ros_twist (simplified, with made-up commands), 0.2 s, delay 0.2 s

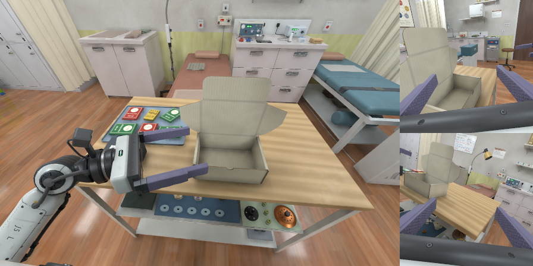R 275 -463 951, 83 56 -7, 56 -81 13, 128. L 381 78 999, 49 -87 -7, -86 -50 10, 128. Base. Head 11 43. Camera 152 16 1268, 72 14 -68, 19 -98 0

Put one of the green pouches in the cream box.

right_twist: {linear: {x: -0.005, y: -0.004, z: -0.001}, angular: {x: 0.00, y: 0.00, z: 0.00}}
right_gripper: {position: 0.128}
left_twist: {linear: {x: 0.002, y: -0.004, z: -0.001}, angular: {x: 0.00, y: 0.00, z: 0.00}}
left_gripper: {position: 0.128}
cmd_vel: {linear: {x: -0.002, y: 0.000}, angular: {z: 0.02}}
head: {pan: 0.00, tilt: 0.00}
